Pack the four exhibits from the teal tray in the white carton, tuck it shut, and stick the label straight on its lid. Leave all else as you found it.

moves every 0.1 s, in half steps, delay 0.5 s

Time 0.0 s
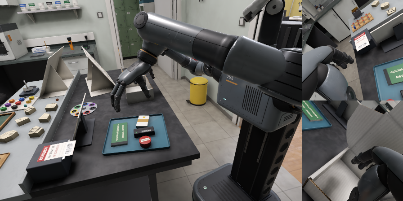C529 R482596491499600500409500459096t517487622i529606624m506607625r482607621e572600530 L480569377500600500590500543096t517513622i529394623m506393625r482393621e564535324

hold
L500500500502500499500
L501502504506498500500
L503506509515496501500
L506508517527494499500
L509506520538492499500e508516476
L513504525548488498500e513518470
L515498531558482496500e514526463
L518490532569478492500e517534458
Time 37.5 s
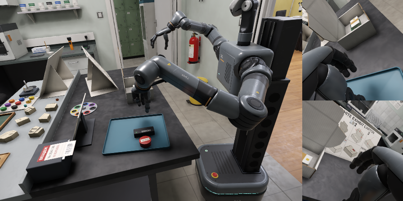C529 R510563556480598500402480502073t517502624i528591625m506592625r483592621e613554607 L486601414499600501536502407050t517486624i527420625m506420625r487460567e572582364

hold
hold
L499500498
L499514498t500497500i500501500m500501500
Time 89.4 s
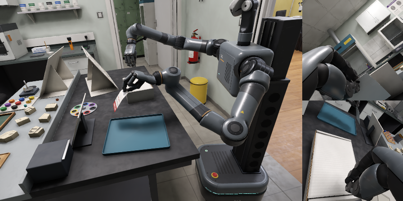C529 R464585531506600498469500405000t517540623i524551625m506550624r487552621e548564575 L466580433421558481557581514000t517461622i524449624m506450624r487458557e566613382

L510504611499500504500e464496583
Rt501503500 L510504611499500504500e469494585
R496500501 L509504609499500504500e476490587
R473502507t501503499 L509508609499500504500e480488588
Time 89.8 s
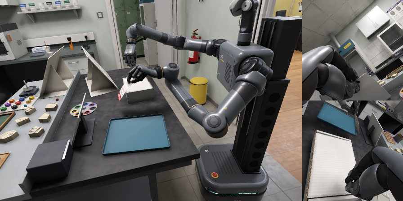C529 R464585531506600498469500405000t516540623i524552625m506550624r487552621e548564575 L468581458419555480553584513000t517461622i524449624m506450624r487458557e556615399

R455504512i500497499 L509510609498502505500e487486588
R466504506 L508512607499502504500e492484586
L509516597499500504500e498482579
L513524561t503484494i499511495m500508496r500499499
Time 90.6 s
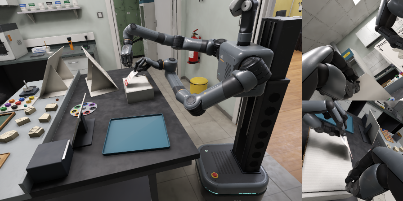C529 R457586532506600498469500405000t517540623i524551625m506550624r487552621e543561566 L472584505415548479547588512000t517461622i524449624m506450624r487458557e546610437

L517528505
Ri500497499 L516528503
R500500500 L514526504
L507516502
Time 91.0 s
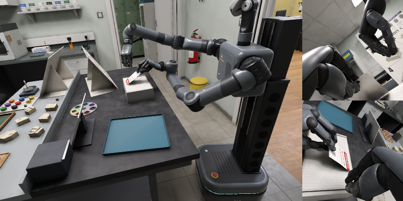C529 R458585533506600498469500405000t517540623i524551625m506550624r487552621e544561566 L475591511415547479546588511000t517461623i524449624m506450624r486457556e549613439

hold
Ri500498499
Rt500502499
R502502493
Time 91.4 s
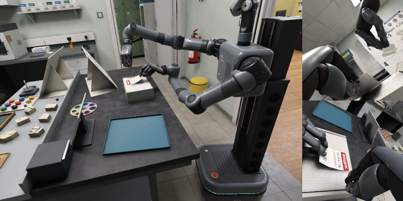C529 R458585533506600498468500405000t517540623i524551625m506550624r487552621e544562567 L478598512415547479546588511000t517461623i524449624m506450624r486457556e551616439

R512514457 L501500497496502501500
R523528422 L501500497494504500500
R529534409t501503500 L501500497496504499500
R529536415
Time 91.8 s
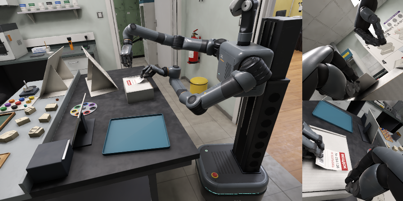C529 R458585533506600498468500405000t517540623i524551625m506550624r487552621e544562567 L479599513415547479546588511000t517461623i524449624m506450624r486457556e551616439

R527544437e505518513
R525548462e509520518 L500500500499500498500
R519538483 L498502501502500489500
R511530494i500497499 L496502499505500477500e501498508
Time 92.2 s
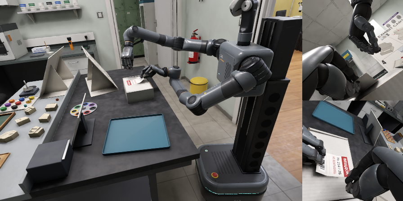C529 R461590522506600498468500405000t516540623i524551624m506550624r487552621e545567569 L479599512414547479546588508000t517461623i524449624m506450624r486457556e551616437

R504522499 L495502498507500472500
R502520499 L497502499506500475500
R501514502t501506498i500496499m500499500 L497504499504500486500
R501512502t502513495i499492497m500498499 L499502498502500495500
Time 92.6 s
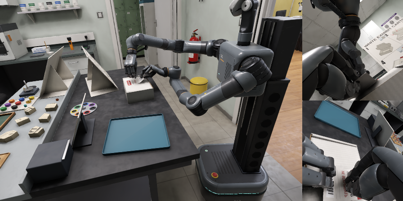C529 R467599510506600498468500405000t516540623i524552625m506550624r487552621e546571573 L479599512415548479548588507000t517461623i524449624m506450624r486457556e551616438

Rt503518492i499488495m500496498
hold
Ri499489495 Lt502488496i499508497m500506497
L497498499t501496499i500503499m500502499
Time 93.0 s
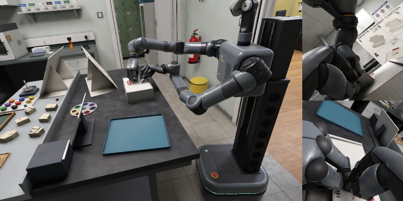C529 R467602509505600498468499405000t516540623i524552625m506550623r487552621e547573573 L478600512425564482563577511000t517461623i524449624m506450624r486457556e551616440

R501512502 L497496499t500501500i500499500m500499500
Rt503516494 L499496498t500501500
L500496500t500502500i500498500m500498500
L502496499t499502500i500497500m500497500
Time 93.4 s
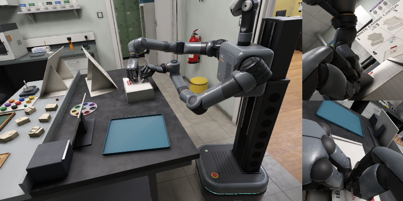C529 R467603509505600497468499405000t516543622i524551625m506549623r487551621e547573574 L479600512426565482564576511000t517461623i524449624m506450624r486457556e551616440

L504496501t499506500i501492500m500492500r500501502
L509496501t499507500i501492500m500491500r500501505
L511496502t498507499r500501506
R499512504t503516493 L515496505t498505499i500497500r500501505
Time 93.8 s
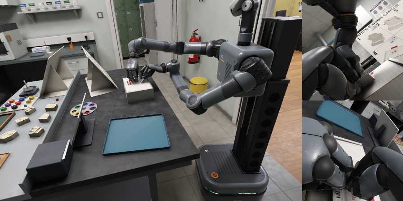C529 R467603509505600497468499405000t516543622i524551624m506549623r487551621e547573574 L478600512426565482564576512000t518463623i524448624m506448625r486457556e551616440

L517494507t497503499r500501505
L518494509r500501504
L517496507t498500500r500501503
Rr500501500 L513496506
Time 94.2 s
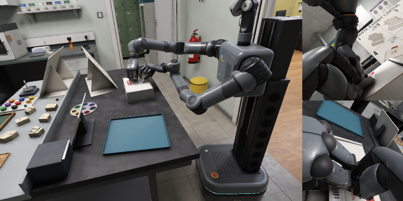C529 R468603509505600497468499405000t516543623i524551624m506549623r487551621e547573574 L479600512426565482564576512015t518471624i525440624m506439624r487458560e551616440

Lt500498500r500500501
hold
Lt500498500
L503498503t500498500
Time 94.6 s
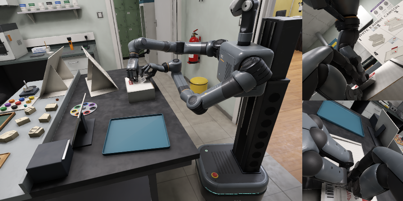C529 R468603509505600498468499405000t516542622i524550624m506549623r487550621e547573574 L482599513426564482563576512019t516474623i525439624m506438625r487460566e552617441

R499516503 L501494502t501498500
L498488501t501498500
L496486501
R498516501 L496488501
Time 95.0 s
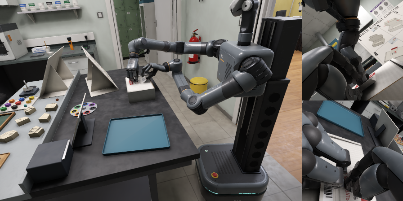C529 R468603509505600498468499405000t516542622i524550624m506549623r487551621e547573574 L483599513426564482563576512018t516473623i525439624m506438625r487460567e552617441

L498492501t500498500
L502494499t500497500
L504494501
L507494502
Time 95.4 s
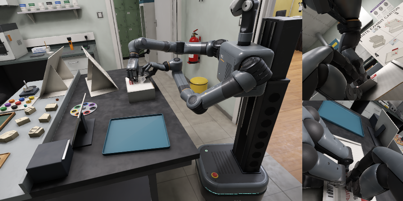C529 R468603509505600497468499405000t516543622i524550624m506549623r487551621e547573574 L483596513426564482563576512016t516471624i525439624m506438625r487460567e552616441

L510494503
L510496503
L505498502
hold
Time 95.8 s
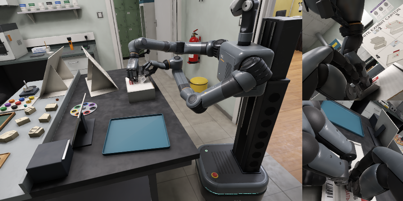C529 R468603509505600498468499405000t516542622i524550624m506549623r487551621e547573574 L484595513426564482563576512013t516469624i525439624m506438625r487460567e551616442

hold
hold
hold
hold
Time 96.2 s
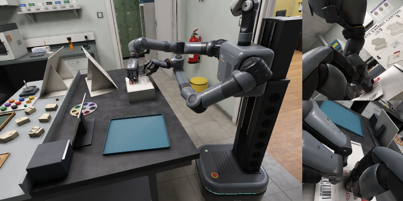C529 R468603509505600498468499405000t516543622i524550624m506549623r487551621e547573574 L486593514426564482563576511013t517468624i525439624m506438625r487460567e552616443

L496504499
hold
L496504499
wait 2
R480510509501504497500 L528490488t500503500i500497500m500497500e499502490
R470504517501510497500 L556478472t500509500i501491500m500491500e502508480
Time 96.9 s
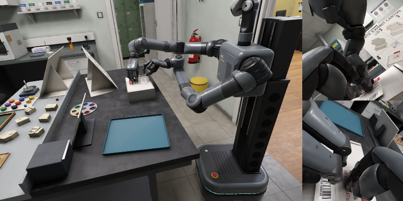C529 R468603509505600498468499405000t516542622i524550624m506549623r487551621e547573574 L486593514426564482563576511013t517468624i525439624m506438625r487460567e552616443

R494504524 L546476439t500514500i501486500m500486500e504516456
R529504528 L527478410t500517500i502483500m500484500e504520433
R554506526 L520476395t500517500i502484500m500484500e507520419
R565506517 L519476393m500489500e523528426
R565506509 L519478391e536536434
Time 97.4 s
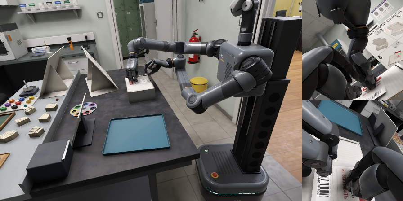C529 R465602511506600498465500406000t516543622i524551624m506549623r487551621e546572572 L492591511425564483563576511019t516471624i525435624m506435625r487460567e552617440

R558504496 L518478390
R538504470 L518478390
R515504448 L517480398
R484502450 L510488437
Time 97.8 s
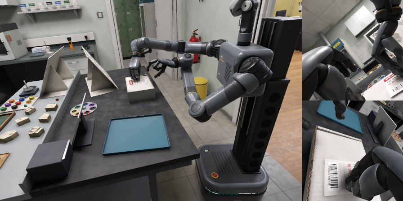C529 R474603515505600498464500407000t516543622i524551624m506549623r487551621e553573582 L497586490426565483564576511058t516491624i527416624m506416625r487460567e554622425

R458502466 L503496478
R439502483 Le496494495
R435502491t503513495i499491496m500497499 L497502503498498501500
R437502497t501504498i500496499m500500501 L498502501
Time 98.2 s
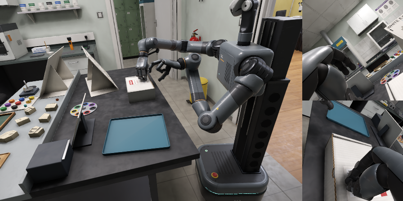C529 R482603510505600498464500407000t516543622i524551624m506549623r487551621e556573586 L501581467426565483564576511062t516493624i527415624m506414625r487460567e562627409

R450504507t501499500i500499500m500502501
R484504521i500499499
R521506531t500501499i500500499
R549506529e537500557
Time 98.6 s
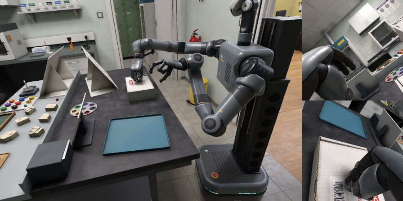C529 R471603505506600498464500407000t516543622i524551624m506549623r487551621e548573575 L502581464426564482563576511062t516493624i527415624m506414625r487460567e563626407

R563506522i500499500 L501498504
R569506516
R564498513t500501500
R538464512t500496501i500504501m500506502r500506501
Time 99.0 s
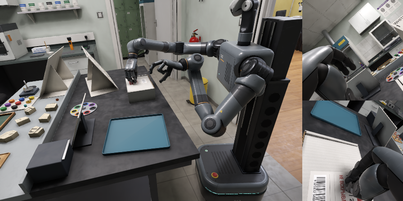C529 R467602508505600498464500407000t516540623i524552624m506550623r487551621e547573574 L502581464426564482563577511062t516493624i527415624m506414625r487460567e563626407

R507428514t500486501i501512501m500511501r499511500 L499500498
R484426533t500480501i502518501m500522501r498520500
R469442558i502518500m500517500
R461454575m500511500
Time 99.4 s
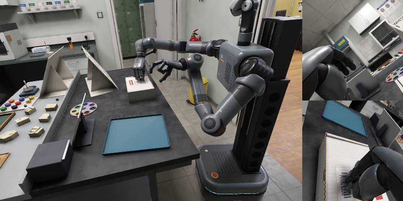C529 R481603512505600498464500407000t516540622i524552625m506550624r487551621e556573586 L502581464426564482563577511062t516493624i527415624m506414625r487460567e563626407

R459458582r500504500
R459458581t501499500i500501499e488472483
R462462573t501500500
R478476546
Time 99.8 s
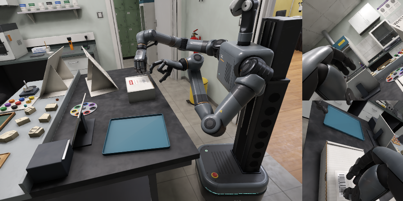C529 R479589519505600498464500407029t516523624i525569626m506570625r485569621e556568585 L502581464425564482563577511062t516493624i527415624m506414625r487460567e563626407

R493494515
R499500503
hold
hold
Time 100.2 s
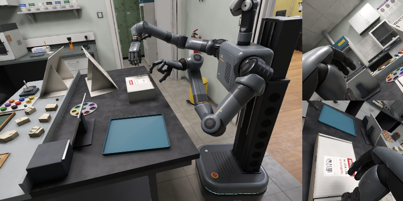C529 R470580537506600497464500407036t517520623i526573625m506573625r485573621e553563582 L502581464425564482563577511062t516493624i527415624m506414625r487460567e563626407

hold
L503500501
hold
L502498499
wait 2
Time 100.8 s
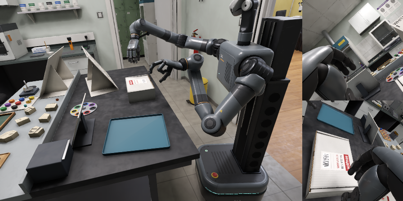C529 R469579539506600498464500407036t517520623i526573625m506573625r485573621e553562581 L502581464426564482563577511062t516493624i527415624m506414625r487460567e563626407

hold
hold
hold
hold
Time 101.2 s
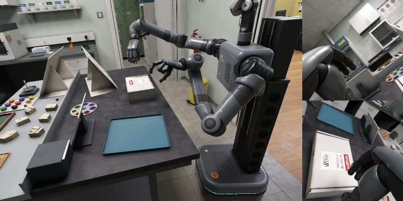C529 R469579539506600498464500407036t517520623i526573625m506573625r485573621e553562581 L502581464426564482563577511062t516493624i527415624m506414625r487460567e563626407

hold
hold
hold
hold
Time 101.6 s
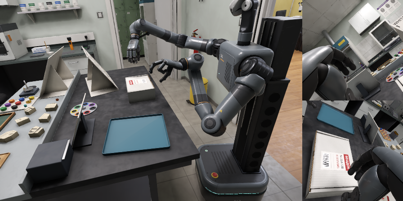C529 R469579539506600498464500407036t517520623i526573625m506573625r485573621e553562581 L502581464426564482563577511062t516493624i527415624m506414625r487460567e563626407

hold
hold
hold
hold
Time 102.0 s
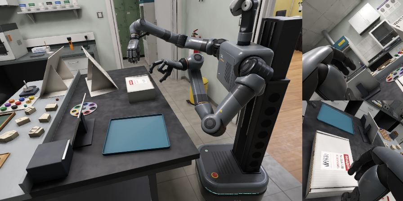C529 R469579539506600498464500407036t517520623i526573625m506573625r485573621e553562581 L502581464426564482563577511062t516493624i527415624m506414625r487460567e563626407

done
